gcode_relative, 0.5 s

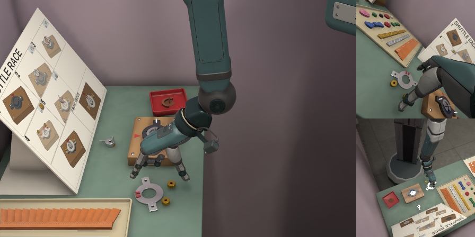R 416 306 54, 5 4 -100, 78 62 7, 70, tips 15 -11 123, 15 104 124, 6 44 75. Base. Camera -212 913 861, 54 -59 -60, -75 -65 -4

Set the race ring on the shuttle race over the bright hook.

G91 G1 X-1.0 Y5.6 Z-1.9 A-2.2 B2.6 C0.9 S46.9
M100 (thumb) 0.2 8.1 -0.2
M100 (index) 0.1 -15.1 -9.4
